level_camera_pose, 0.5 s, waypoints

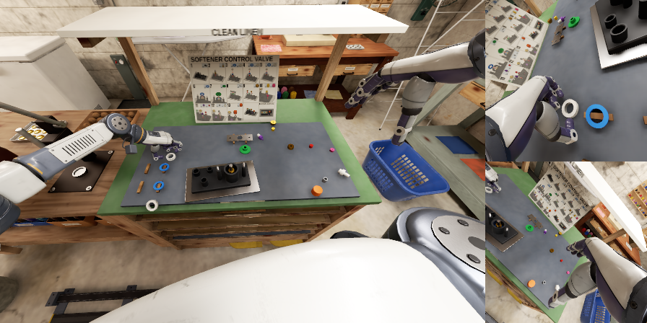R 256 201 260, 0 100 0, -31 0 95, 96, tips 15 -12 123, 21 106 124, 4 106 125, -13 107 122, -28 104 102. L -310 533 440, 0 100 -1, -84 -1 -54, 29, tips 16 -16 107, 16 -77 108, 6 -43 74, -10 -40 66, -21 -39 60. Base. Head -18 53. Camera 1396, 0 79 61, 100 0 0
R564550315500600500469500595096t500500500i500500500m500500500r500500500l500500500 L423633360500600499416499446029t500500500i500500500m500500500r500500500l500500500 B500500500 E500500

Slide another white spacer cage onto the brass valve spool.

L423637360500600499416499446028i500500499l499500499
